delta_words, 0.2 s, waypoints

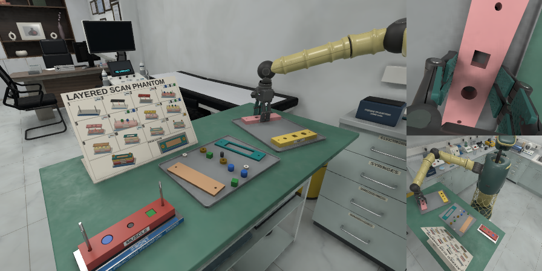R 297 400 1029, 0 100 1, -28 -1 96, 56. Camera 431, -1 44 90, 100 2 0

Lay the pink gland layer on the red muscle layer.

R right 1 down 1 away 2 tipaway 0 close 12
